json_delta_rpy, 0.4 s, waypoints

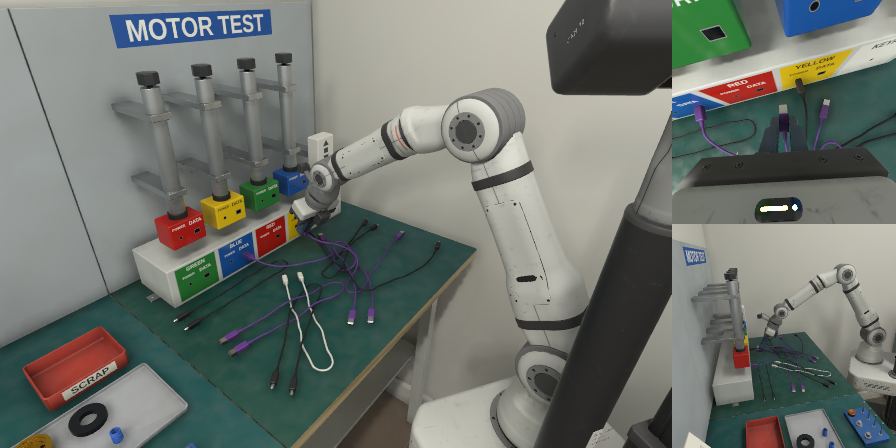R 641 286 82, 48 20 -86, 38 -92 0, 14. Base. Camera -269 484 616, 83 -26 -49, -30 -95 0

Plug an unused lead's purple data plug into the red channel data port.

{"arm": {"position": {"x": 14.4, "y": 40.6, "z": -24.5}, "rotation": {"roll": 0.1, "pitch": -0.2, "yaw": 10.3}, "grip": 0.00}, "base": {"forward": 0.2, "left": 0.0, "turn_left": 0.0}}
